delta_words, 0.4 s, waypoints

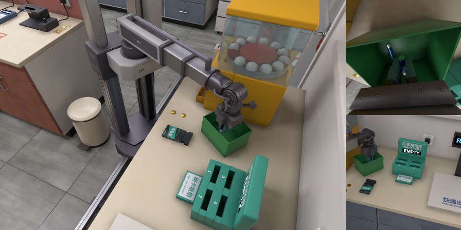R 215 713 573, 0 100 0, 52 1 -85, 13. Camera 1615, 1 75 67, 100 -1 0

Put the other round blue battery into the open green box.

R down 48 close 13
